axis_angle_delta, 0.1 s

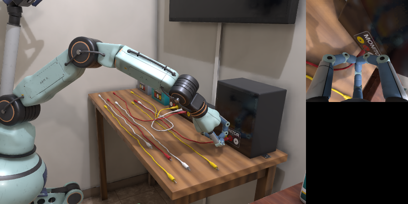R 616 -441 35, 62 -7 -78, 28 -91 30, 0, tips 0 -9 133, 4 3 130, -7 8 133. Base. Camera 45 -1046 436, 42 85 -31, 90 -44 1

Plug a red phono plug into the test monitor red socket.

position: 0.0 0.0 0.0; gripper: 0.8; thumb: 0.0 1.6 -1.3; index: -1.6 -1.0 -1.5; middle: 1.9 -1.5 -2.0
base: 0.0 0.0 0.0
